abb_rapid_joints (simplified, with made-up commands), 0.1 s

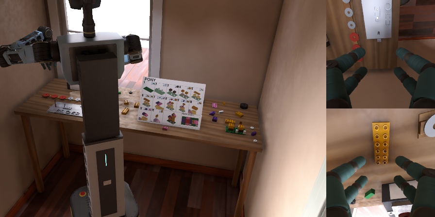R joints 55 24 -92 84 48 -77 26, 453 -109 871, 12 -15 -98, 75 67 -1, 45, tips 19 -31 131, 19 31 131, -19 31 131, -19 -31 131. L joints 65 49 -62 110 78 -104 18, 449 200 1124, 0 0 -100, -79 61 0, 47, tips 19 31 131, 19 -32 131, -19 -31 131, -19 31 131. Torso joints 862. Base. Camera -1499 269 1904, 79 -36 -50, -39 -92 5
T_ROB_R: MoveAbsJ [54.8,24.4,-92.0,83.9,48.0,-76.5,26.5], v10, fine, tool0;
T_ROB_R: g_MoveTo 45.4;
T_ROB_R: Set_thumb [18.8,-30.8,131.2];
T_ROB_R: Set_index [18.6,30.8,131.5];
T_ROB_R: Set_middle [-18.6,30.8,130.8];
T_ROB_R: Set_ring [-18.6,-30.8,130.7];
T_ROB_L: MoveAbsJ [65.1,49.3,-61.5,110.4,77.6,-103.9,17.8], v10, fine, tool0;
T_ROB_L: g_MoveTo 46.8;
T_ROB_L: Set_thumb [18.8,31.5,131.3];
T_ROB_L: Set_index [18.6,-31.5,131.1];
T_ROB_L: Set_middle [-18.6,-31.2,131.4];
T_ROB_L: Set_ring [-18.6,31.2,131.3];
Set_torso [862.4];
Set_base [0.0,0.0,0.0];

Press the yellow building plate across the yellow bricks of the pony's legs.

T_ROB_R: MoveAbsJ [54.7,24.4,-92.0,83.8,47.7,-76.2,26.5], v20, fine, tool0;
T_ROB_R: g_MoveTo 45.8;
T_ROB_R: Set_index [18.6,30.7,131.5];
T_ROB_R: Set_middle [-18.6,31.1,130.8];
T_ROB_R: Set_ring [-18.6,-31.0,130.8];
T_ROB_L: g_MoveTo 47.3;
T_ROB_L: Set_thumb [18.7,30.6,131.4];
T_ROB_L: Set_index [18.6,-32.2,131.1];
T_ROB_L: Set_middle [-18.6,-31.4,131.5];
T_ROB_L: Set_ring [-18.6,31.0,131.3];
Set_base [-0.1,0.1,0.0];
